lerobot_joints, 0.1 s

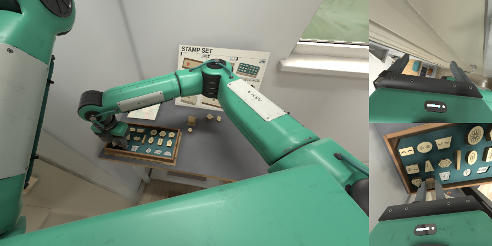R joints 87 -6 -94 90 -93 86 -62, 449 182 58, 0 1 -100, -37 -93 0, 22. L joints 119 -16 4 78 -140 -113 -73, 238 297 767, -39 76 -53, 68 -15 -72, 110. Torso joints 535. Base. Head -12 52. Camera 128 -15 539, 60 -13 -79, -21 -98 0
{"right_j1.pos": 87.0, "right_j2.pos": -5.9, "right_j3.pos": -94.0, "right_j4.pos": 90.1, "right_j5.pos": -93.2, "right_j6.pos": 85.9, "right_j7.pos": -62.1, "right_grip.pos": 20, "left_j1.pos": 118.7, "left_j2.pos": -15.8, "left_j3.pos": 3.6, "left_j4.pos": 78.3, "left_j5.pos": -140.4, "left_j6.pos": -113.1, "left_j7.pos": -73.3, "left_grip.pos": 100, "t1.pos": 535.0, "forward.pos": 0.0, "left.pos": 0.0, "turn_left.pos": 0.0, "pan.pos": -12.3, "tilt.pos": 52.0}

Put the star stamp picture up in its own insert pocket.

{"right_j1.pos": 87.1, "right_j2.pos": -5.5, "right_j3.pos": -94.0, "right_j4.pos": 90.5, "right_j5.pos": -93.2, "right_j6.pos": 85.9, "right_j7.pos": -62.1, "right_grip.pos": 15, "left_j1.pos": 118.7, "left_j2.pos": -15.8, "left_j3.pos": 3.6, "left_j4.pos": 78.3, "left_j5.pos": -140.4, "left_j6.pos": -113.1, "left_j7.pos": -73.3, "left_grip.pos": 100, "t1.pos": 535.0, "forward.pos": 0.0, "left.pos": 0.0, "turn_left.pos": 0.0, "pan.pos": -12.3, "tilt.pos": 52.0}
